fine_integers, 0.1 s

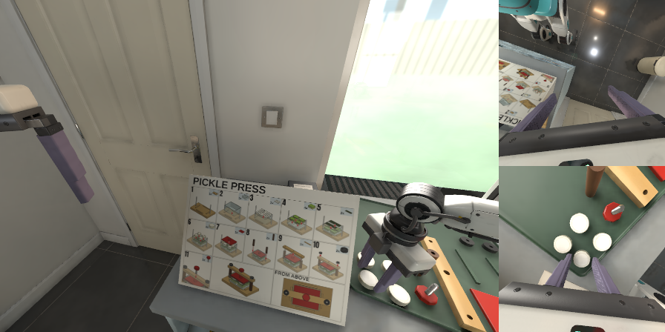R 423 -314 35, 0 0 -100, -99 -16 0, 51. L 360 354 332, 0 0 -100, -29 96 0, 128. Base. Camera 160 3 520, 86 3 -51, 3 -100 0
42299,-31397,3469,-23911,20333,-22,5070,36014,35433,33243,-4613,31051,2,12800,0,0,0

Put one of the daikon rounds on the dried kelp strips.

42295,-31385,2764,-23909,20342,-22,5070,36018,35448,33238,-4614,31051,1,12800,-1,3,3
